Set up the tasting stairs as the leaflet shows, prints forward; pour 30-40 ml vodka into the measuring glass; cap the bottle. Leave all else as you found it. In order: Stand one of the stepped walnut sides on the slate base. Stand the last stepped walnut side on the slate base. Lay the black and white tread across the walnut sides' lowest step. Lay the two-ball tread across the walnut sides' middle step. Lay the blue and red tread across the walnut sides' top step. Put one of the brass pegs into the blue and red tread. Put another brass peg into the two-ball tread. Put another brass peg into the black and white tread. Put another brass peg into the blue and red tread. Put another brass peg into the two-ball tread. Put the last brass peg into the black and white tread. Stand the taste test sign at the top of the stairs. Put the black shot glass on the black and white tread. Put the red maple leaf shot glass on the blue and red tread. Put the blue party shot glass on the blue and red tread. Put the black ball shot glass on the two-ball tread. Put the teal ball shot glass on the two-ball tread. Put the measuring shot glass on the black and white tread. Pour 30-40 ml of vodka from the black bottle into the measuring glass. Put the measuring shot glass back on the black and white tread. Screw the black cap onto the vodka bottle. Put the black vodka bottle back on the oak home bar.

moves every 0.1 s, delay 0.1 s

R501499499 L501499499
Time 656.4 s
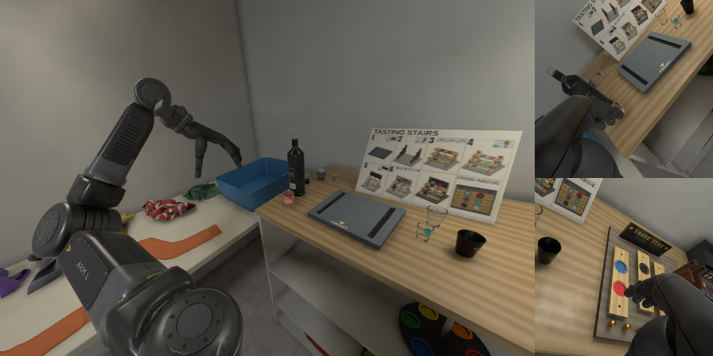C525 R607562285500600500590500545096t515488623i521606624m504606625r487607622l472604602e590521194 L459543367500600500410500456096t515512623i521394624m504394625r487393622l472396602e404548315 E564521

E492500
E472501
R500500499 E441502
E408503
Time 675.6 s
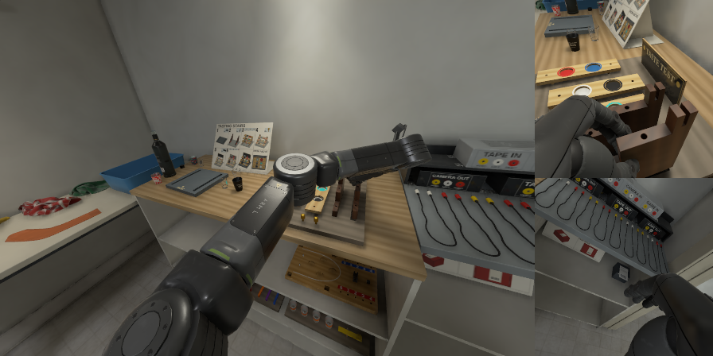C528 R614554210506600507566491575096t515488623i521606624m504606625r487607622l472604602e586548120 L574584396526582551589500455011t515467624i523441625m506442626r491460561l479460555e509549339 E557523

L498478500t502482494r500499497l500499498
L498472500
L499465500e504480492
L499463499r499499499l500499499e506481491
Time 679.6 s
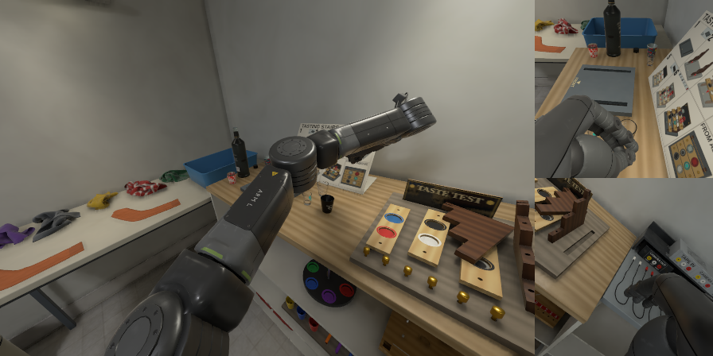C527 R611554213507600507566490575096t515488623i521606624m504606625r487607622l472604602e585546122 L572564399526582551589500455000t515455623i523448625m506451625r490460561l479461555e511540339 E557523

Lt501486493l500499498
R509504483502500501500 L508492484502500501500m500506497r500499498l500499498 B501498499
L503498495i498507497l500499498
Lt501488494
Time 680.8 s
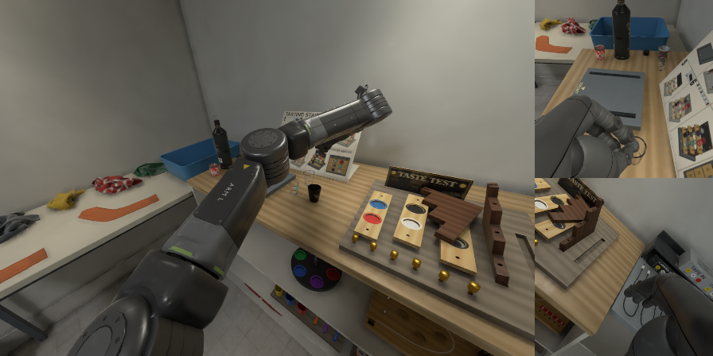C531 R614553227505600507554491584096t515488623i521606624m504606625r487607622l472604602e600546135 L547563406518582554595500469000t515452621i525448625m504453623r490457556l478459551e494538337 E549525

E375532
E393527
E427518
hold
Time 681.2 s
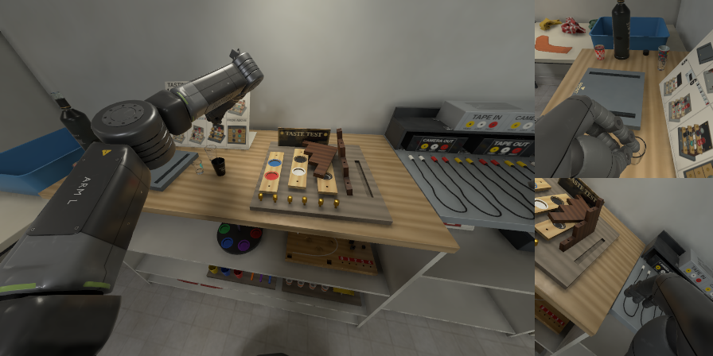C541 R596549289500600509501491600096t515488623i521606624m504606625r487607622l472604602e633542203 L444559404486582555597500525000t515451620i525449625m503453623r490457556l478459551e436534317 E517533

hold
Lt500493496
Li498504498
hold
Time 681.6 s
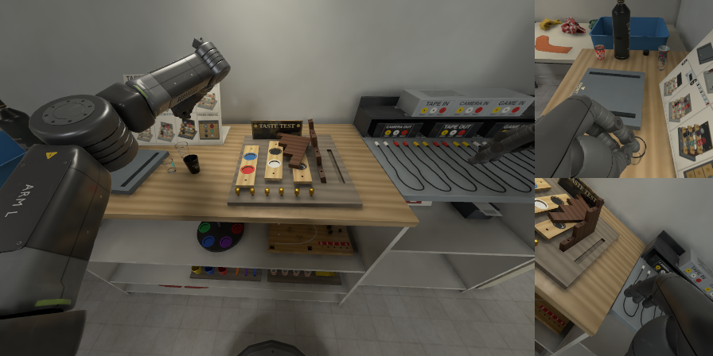C542 R590549297500600509492491599096t515488623i521606624m504606625r487607622l472604602e635541215 L429559399481582554594500533000t515452620i525449625m503453623r490457556l478459551e429534311 E512534

hold
Lt500493496i499504499m501503499
Lt499501500i500500501m502499501r500499498l500499499 B499497496
Lt498507502i501498502m502497502r500499499 B498487485
Lr500501501l501500501 B497473470
Li500499500r500502503l501501503 B495460455
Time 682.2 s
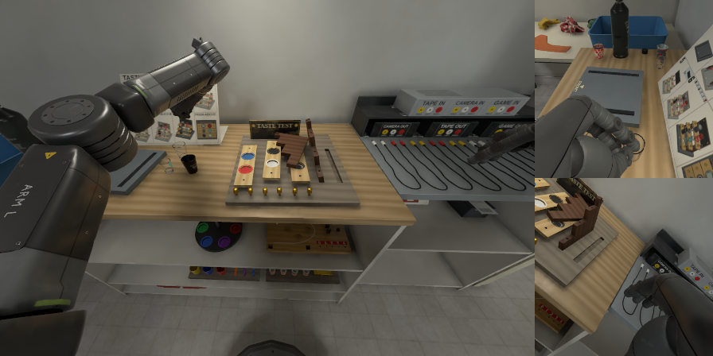C543 R590548297500600509492491599096t515488623i521606624m504606625r487607622l472604602e637541215 L429559398482582554594499533000t516453620i526447626m505453624r490456555l478458550e430533311 E512534

Lr500502504l501502504 B493450444
L505497497i499501499r500501503 B491444438
Lr500500502 B491442437
Lm500497501l500500501 B491444439
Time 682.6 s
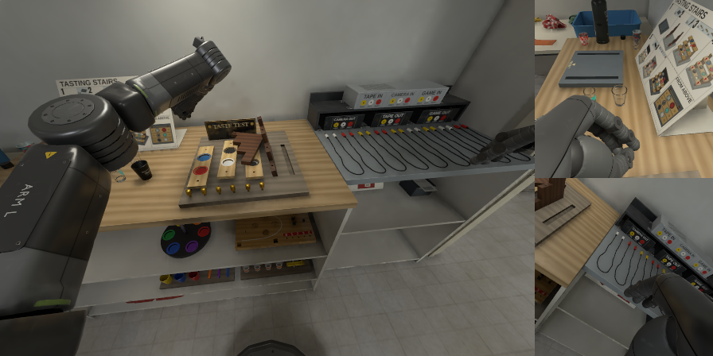C543 R590549297499600509492491599096t515488623i521606624m504606625r487607622l472604602e635541214 L429559398481582554594500533000t516455620i526447626m505452624r490459559l479460554e429533311 E512534

Lr500500501 B493450444
Lt498504501 B494459453
Li499501500 B496470466
B498483481
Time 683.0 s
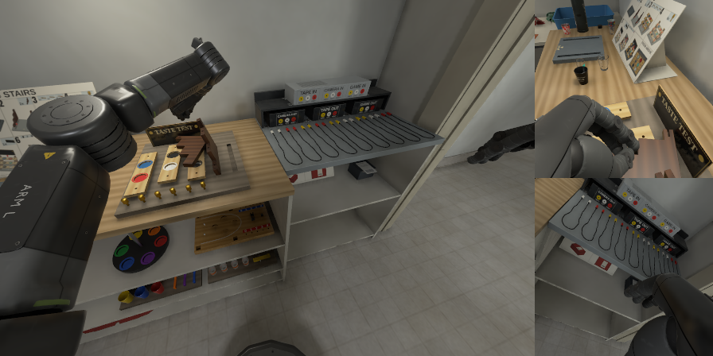C542 R589549297499600509492491599096t515488623i521606624m504606625r487607622l472604602e633541216 L428558399481582554594500533000t516455620i525447626m505452624r490459560l478460555e427534312 E512534

Lt497510502i500501500m500496502r500501506l501501505
Lt497510502
Lt498508501i500501500
Lt500504501
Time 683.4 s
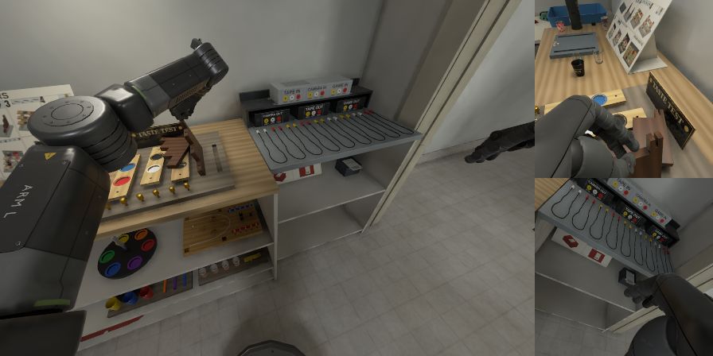C542 R589548298500600509492491599096t515488623i521606624m504606625r487607622l472604602e634540216 L427559399481582554594500533000t514463622i525448626m505448626r490460565l479461558e428534312 E512534

Lm500501500
Lt501505501i499501500m501500500
Lt501497499i498504498m500504498r500500499l500500499
Lt502489497i497508497m500507496r500500497l500500497
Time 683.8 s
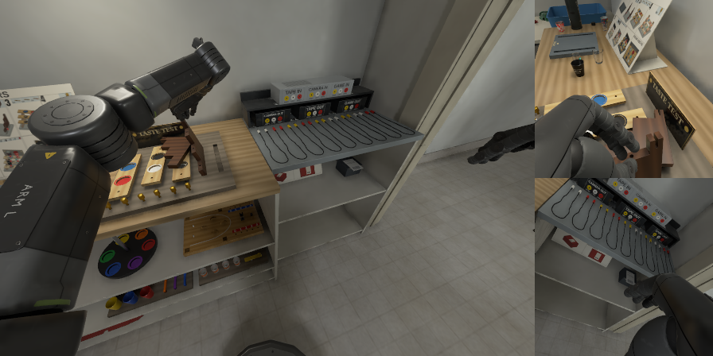C542 R590549297499600509492491599096t515488623i521606624m504606625r487607622l472604602e635541215 L429559398481582554594500533004t514467623i525448626m505448626r490460566l479461559e428534312 E512534

Lt502483495i497509496m499509495
Lt502487496r500500497
Lm500504498r500500497l501500498 E502500
Li499505498l501499498 E517496
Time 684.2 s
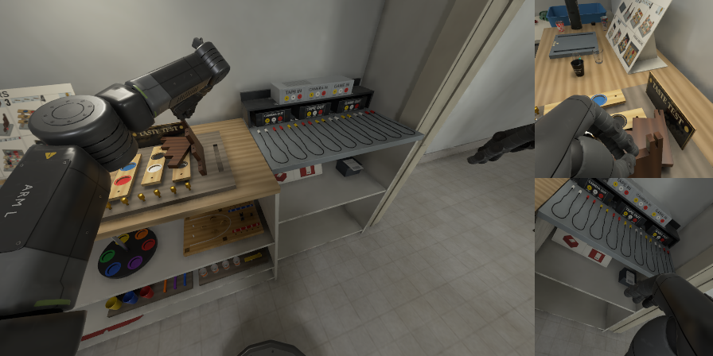C543 R590549297500600509492491599096t515488623i521606624m504606625r487607622l472604602e635541215 L429559399481582554594500533000t514461622i522453624m504454623r490460563l479461557e429534311 E512534

Lm501504498r500500497l501499498 E547488
Lr500500497l500500498 E582479
Lt501491496l500500498 E611472
Li499505498r500499497l500500498 E627468
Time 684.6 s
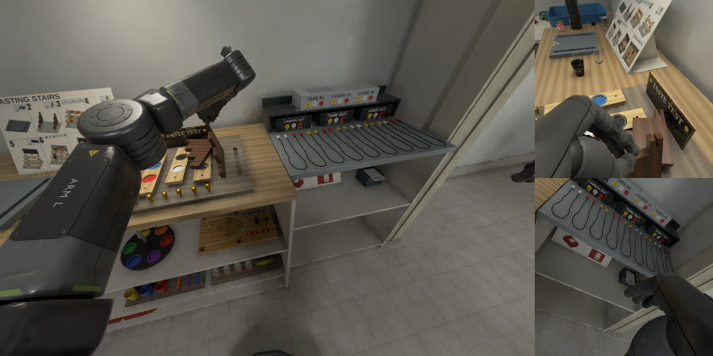C540 R600550283501600509507491599096t515488623i521606624m504606625r487607622l472604602e632542195 L455560407489582556598500519000t515460622i523453624m505454623r491460560l479460554e442535321 E520532

Ll500499498 E624469
Li499504498 E604474
Lm499504498r499499499l500499499 E570483
Lr499499499l500499499
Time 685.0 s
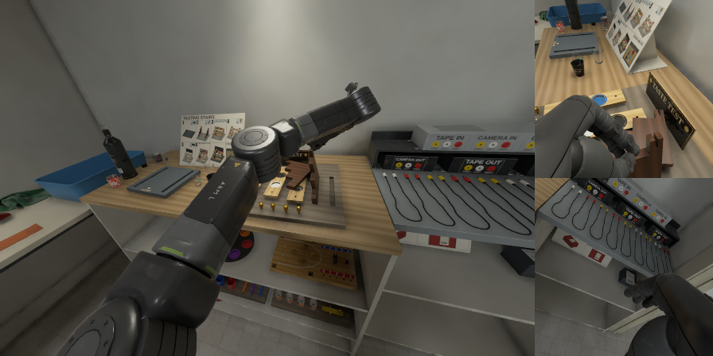C530 R614554226505600507555491583096t515488623i521606624m504606625r487607622l472604602e599546133 L550564405518582554595500468000t515460621i524453624m506454623r491459557l479459552e496539337 E550525

Lr499499499
Lm500503498r500499499
Lr500499499
hold
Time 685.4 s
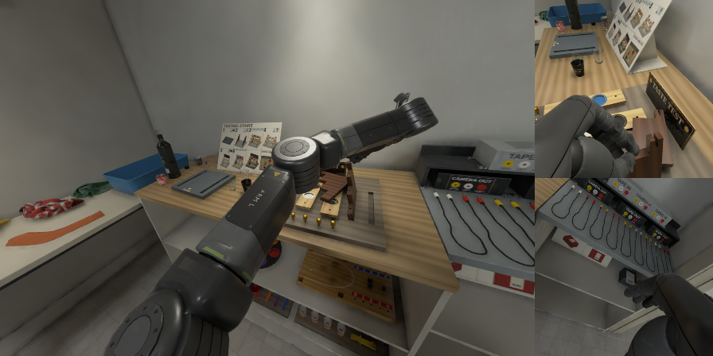C528 R613555211506600506565491575096t515488623i521606624m504606625r487607622l472604602e586547121 L572565397525582551590500456000t515460621i524453624m504454623r490458556l478458551e510540336 E557523

hold
L490510497495500491500t501492496
L482521495491501483500t501496498i500500499m501500499r500500501l500500501
L479526497492500483500t500507501i502489502m501489502r500501503l501502503
L485525497494500488500t499517502i502481502m501478503r500502508l501503506
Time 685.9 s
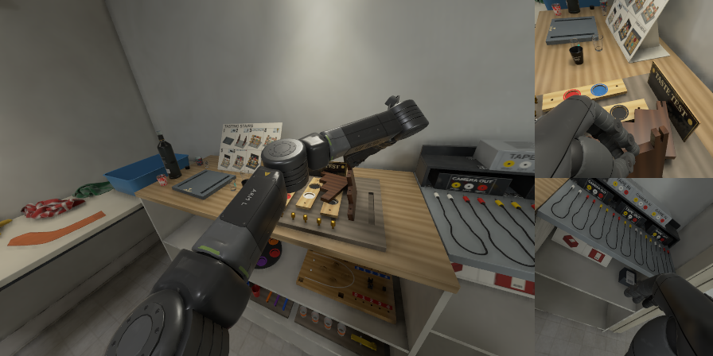C528 R613555211506600507565491575096t515488623i521606624m504606625r487607622l472604602e586547121 L570569396535581547589487456000t515460620i524453624m504454623r490457556l478458551e501542342 E557523

L494516497t499519503i501476503m500482502r500502506l500502504
L498506498i500484500m501485501l500501503
Lt500506501i499493499r500500502l500500502
Li499499499r500500502
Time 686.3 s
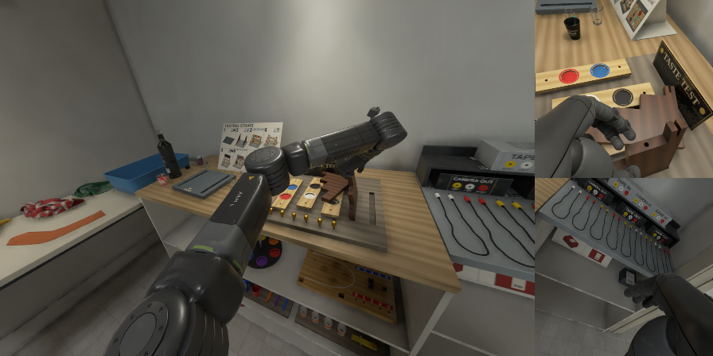C528 R613555211506600506565491575096t515488623i521606624m504606625r487607622l472604602e586547121 L567576394543579543587476457030t514477623i525430627m505434625r490460563l478461556e494546346 E557523

L499500500500500499500t501500501r500500502l500500502
L500510503t500499501r500500502
L500521506500499500500l500500502
L501526507t500499500e504510501
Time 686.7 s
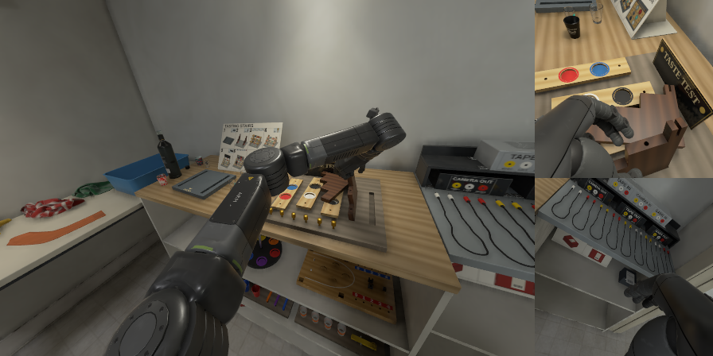C528 R613555211506600506565491575096t515488623i521606624m504606625r487607622l472604602e586547121 L567577395544579543587475457034t514479624i524429626m506430625r490460565l478461558e494547346 E557523

L501524505t501499500i499501500e503509501
L501519503e502508501
L500514502e501504500
L500507501e502503500
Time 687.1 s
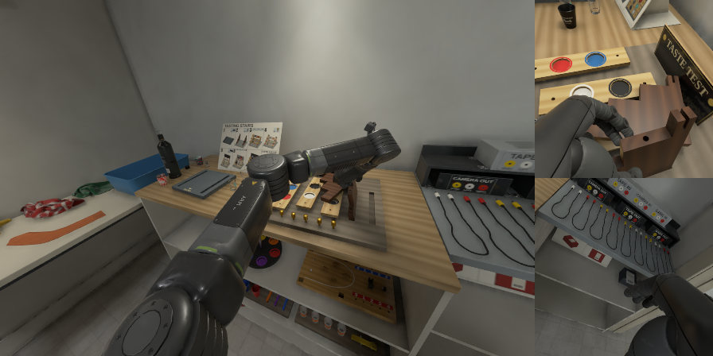C528 R613554211506600506565491575096t515488623i521606624m504606625r487607622l472604602e586547121 L568588397543579543587476458033t515477624i524429626m506429625r490460566l478461560e494551347 E557523

hold
hold
hold
hold
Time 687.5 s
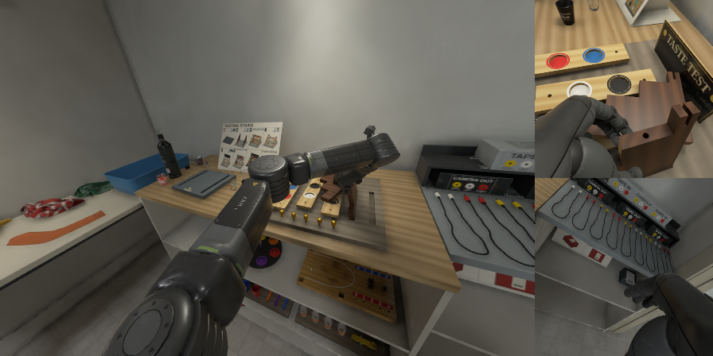C528 R613554211506600506565491575096t515488623i521606624m504606625r487607622l472604602e586547121 L568590398543579543587476458032t515477624i523430626m506429625r490460566l478461560e495552347 E557523

hold
Lt500495500i500506500m500505500
hold
Li500506500m500505500
Lt500496500i500506500m500505500
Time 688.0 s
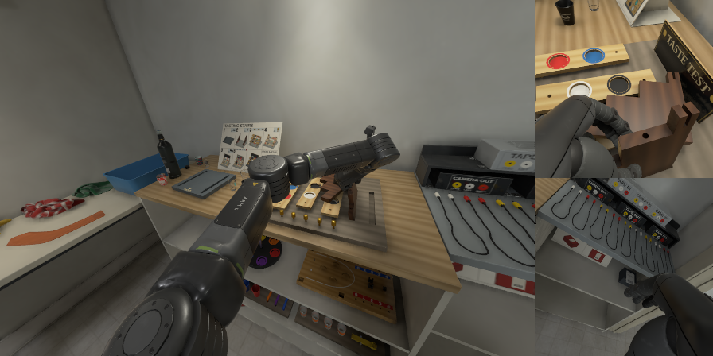C528 R613554211506600506565491575096t515488623i521606624m504606625r487607622l472604602e586547121 L568590398543579543587476458024t515473624i523435626m506434625r490460566l478461560e495552347 E557523

Lt500496500i500506500m500505500
Lt500496500i500507500m500505500
Lt500496500i500507500m500505500
Lt500501500i500502499m500505500
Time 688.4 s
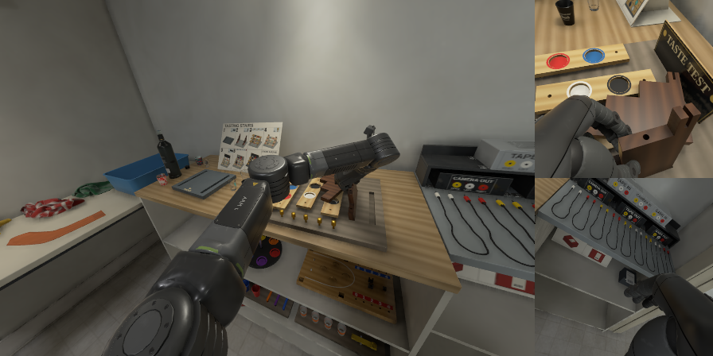C528 R613554211506600506565491575096t515488623i521606624m504606625r487607622l472604602e586547121 L568590398543579543587476458015t515470624i524440626m506439626r490460566l478461560e495552347 E557523

Lm500505500
Lt500497499i500504499m500501499
Lt501489497i499507498m500502498r500500499l501500499
Lt501482495i498510498m500505497r500500497l501500497
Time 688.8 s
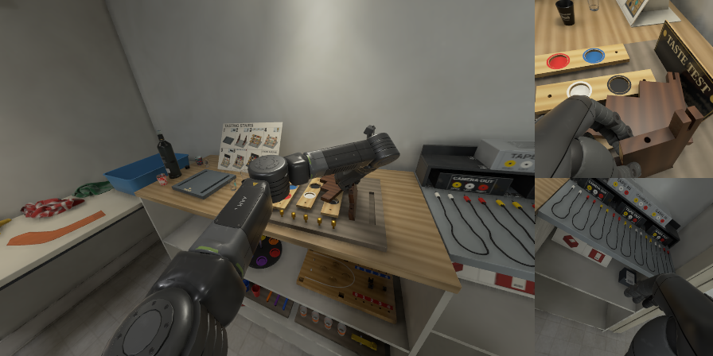C528 R613554211506600506565491575096t515488623i521606624m504606625r487607622l472604602e586547121 L568590398543579543587476458013t515471625i524443626m506442626r490460566l478461560e495552347 E557523

Lt502478493i498511496m500508496
Li498512496r500500497
L499496500r500500497l501499497
L498489500
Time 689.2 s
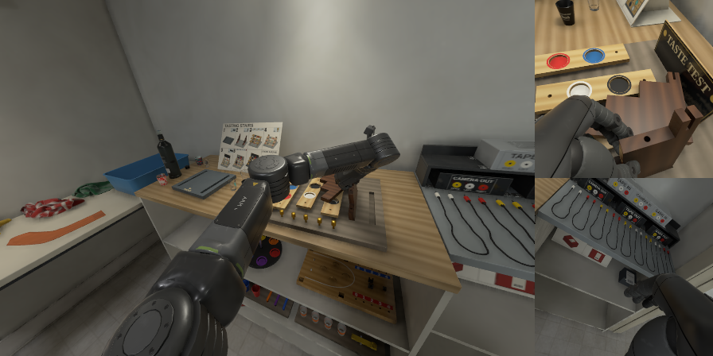C528 R613554211506600506565491575096t515488623i521606624m504606625r487607622l472604602e586547121 L568590398543579543587476458011t515469624i525444626m506443625r490460562l479461557e495552347 E557523

L497483501r500500497
L496481501m499507497r500500497l500500498
L497481500
L497481500t504480494r500499497l500500498
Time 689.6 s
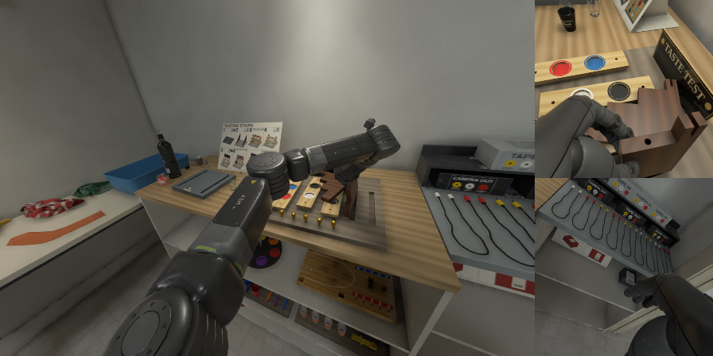C528 R613554211506600506565491575096t515488623i521606624m504606625r487607622l472604602e586547121 L567584398543579543587475458011t514469624i525445626m506442625r490460559l479460554e494550346 E557523

L498477500
L498470500
L499465499r499499499l500499499
L499463499e507480493
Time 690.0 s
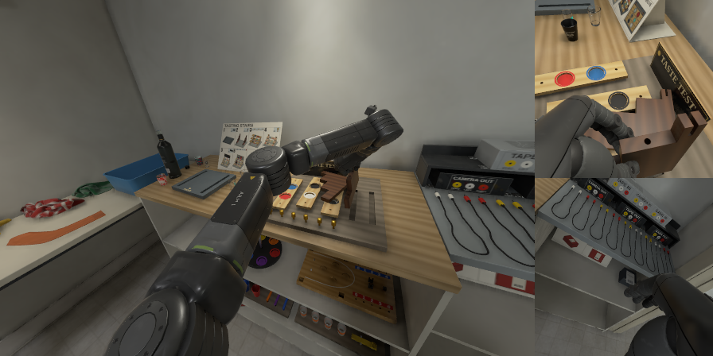C528 R613554211506600506565491575096t515488623i521606624m504606625r487607622l472604602e586547121 L567574398543579543587476458011t514469624i525444626m506442625r490459557l479460552e495546345 E557523

L499470499
Lt505480493i496512495r500498499l500499499
L499496500
hold
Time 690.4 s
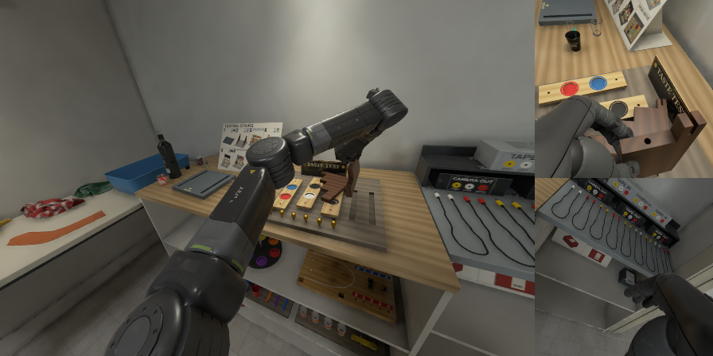C528 R613554211506600506565491575096t515488623i521606624m504606625r487607622l472604602e586547121 L567564398543579543587475458011t514469624i525444626m506442625r490458556l478459551e497540344 E557523

hold
B501502503
B504510513
B509521528
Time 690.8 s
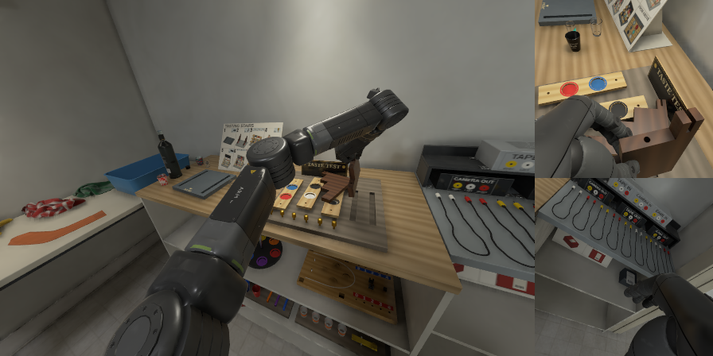C528 R613555211506600507565491575096t515488623i521606624m504606625r487607622l472604602e586547121 L567564398543579543587476457011t515469624i524444626m506442625r490457556l478458551e497540344 E557523

B513533543
B516542556
B519550565
B520553570
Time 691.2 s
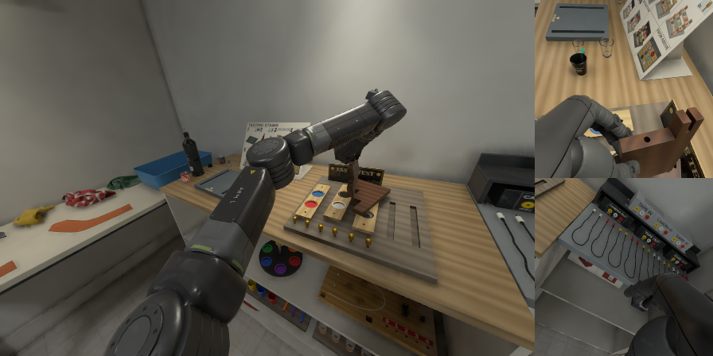C528 R613555212506600506565491575096t515488623i521606624m504606625r487607622l472604602e584547117 L566565399543579543587476458011t515469624i524444626m506442625r490457556l478458551e499540341 E557523

B521556574
B520555573
B520553570
B517547562
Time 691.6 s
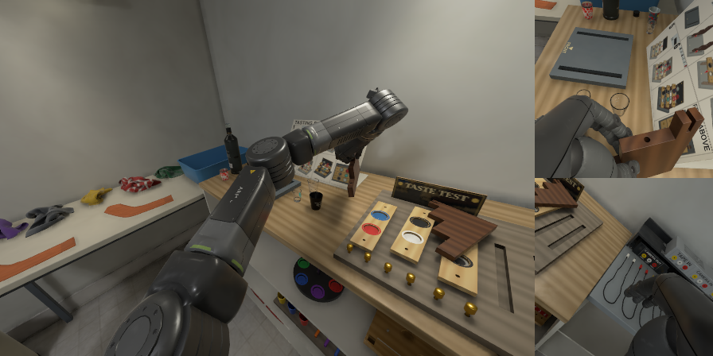C528 R613554211506600506565491575096t515488623i521606624m504606625r487607622l472604602e584547115 L567565398543579543587476458011t515469624i524444626m506442625r490457556l478458551e500540340 E557523

B515540553
B512530540
B508519526
L501497495t505481494i497514494 B503508511
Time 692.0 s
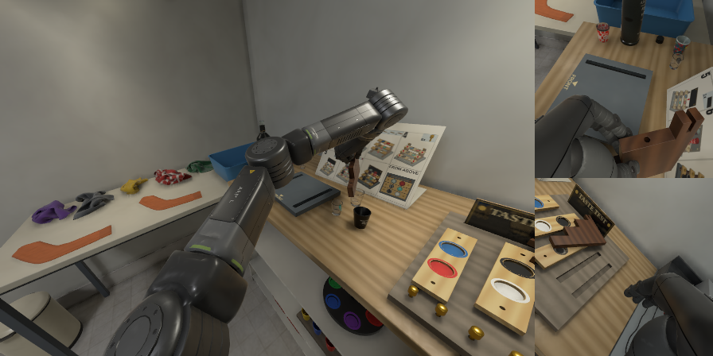C528 R613554210506600506565491576096t515488623i521606624m504606625r487607622l472604602e586547117 L567565398543579542587475458011t515469624i524444626m506442625r490457556l478458551e498540341 E557523

hold
hold
hold
hold
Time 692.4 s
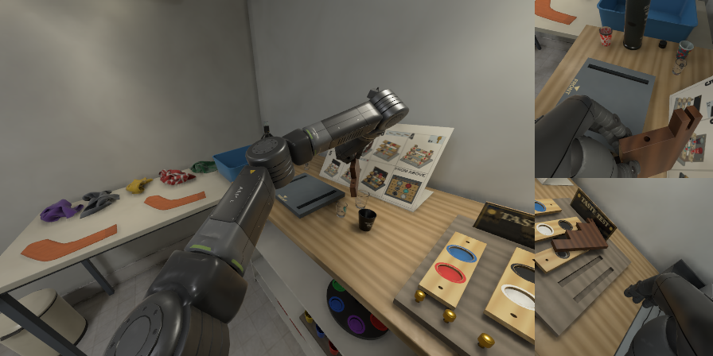C528 R613555211506600507565491575096t515488623i521606624m504606625r487607622l472604602e586547122 L567564398543579543587476457011t515469624i523444626m506443625r490457556l478458551e496540344 E557523

hold
hold
hold
Lt504481494m500506498
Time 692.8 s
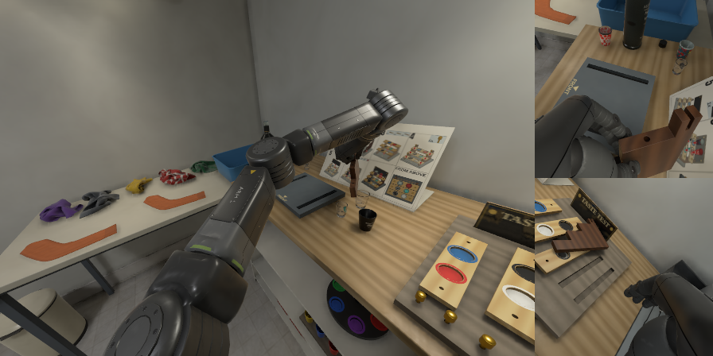C528 R613554211506600506565491575096t515488623i521606624m504606625r487607622l472604602e586547121 L567565398543579543587476458011t515469625i523444626m506443625r490457556l478458551e497540343 E557523

hold
hold
E492501
E468505
